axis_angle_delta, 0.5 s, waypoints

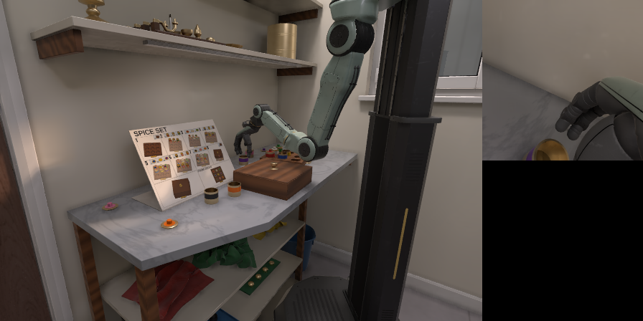R 449 -421 67, 0 0 -100, 63 -78 0, 66, tips 20 13 149, 31 98 150, 9 99 150, -13 48 80. Base. Camera 383 941 402, 6 -96 -27, -100 -6 0

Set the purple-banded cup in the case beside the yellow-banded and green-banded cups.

position: 0.0 0.0 -2.6; rotation: -0.73 -0.68 -0.07 0.2; gripper: 3.2; thumb: 0.0 0.6 0.0; index: 0.0 -0.8 0.0; middle: 0.0 -1.5 0.0; ring: 0.0 0.0 0.0
base: 0.0 0.0 0.1
